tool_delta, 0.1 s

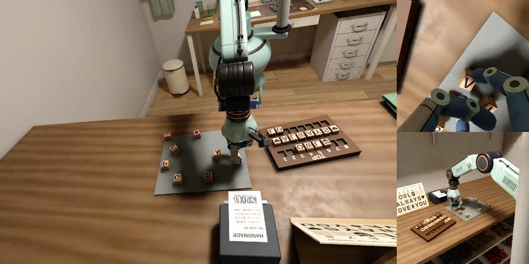R 44 488 403, 1 100 0, -100 1 -6, 38, tips 0 28 102, 20 11 147, -26 15 146. Camera 1356, -12 68 72, 98 17 0

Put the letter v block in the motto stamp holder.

R500499512500500500499t500500499i499500500m500500500
